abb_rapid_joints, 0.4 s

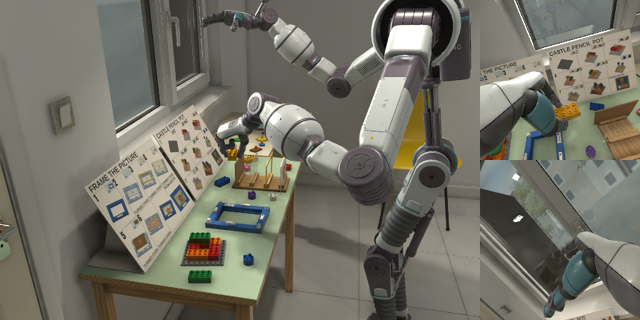R joints 55 20 -11 92 74 -55 43, 822 -79 1348, 7 98 -21, 98 -3 19, 119, tips 21 -14 152, 30 130 154, 6 130 155. L joints 8 51 -11 126 28 -67 62, 564 316 945, 14 -28 -95, -94 -34 -4, 13, tips 22 -34 153, 23 -80 155, 9 -55 79. Torso joints 557. Camera -134 1556 1510, 44 -81 -38, -89 -46 -3
T_ROB_R: MoveAbsJ [54.6,20.2,-11.1,92.4,74.1,-55.0,43.2], vmax, fine, tool0;
T_ROB_R: g_MoveTo 119.0;
T_ROB_R: Set_thumb [21.3,-13.6,151.9];
T_ROB_R: Set_index [29.9,129.6,153.6];
T_ROB_R: Set_middle [5.8,130.2,154.5];
T_ROB_L: MoveAbsJ [8.2,51.1,-10.6,125.7,28.1,-67.3,62.0], vmax, fine, tool0;
T_ROB_L: g_MoveTo 13.3;
T_ROB_L: Set_thumb [22.1,-34.1,152.8];
T_ROB_L: Set_index [23.1,-80.1,154.7];
T_ROB_L: Set_middle [8.6,-55.5,78.5];
Set_torso [557.5];

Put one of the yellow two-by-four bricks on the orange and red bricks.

T_ROB_R: MoveAbsJ [54.5,20.2,-11.2,92.3,74.1,-55.0,43.1], vmax, fine, tool0;
T_ROB_R: Set_thumb [21.2,-13.5,151.9];
T_ROB_R: Set_middle [5.7,130.2,154.5];
T_ROB_L: MoveAbsJ [-6.7,61.0,4.0,121.0,38.9,-54.7,58.1], vmax, fine, tool0;
T_ROB_L: g_MoveTo 0.0;
T_ROB_L: Set_thumb [24.2,-53.1,147.7];
T_ROB_L: Set_index [26.1,-62.1,148.8];
T_ROB_L: Set_middle [8.6,-54.8,78.8];
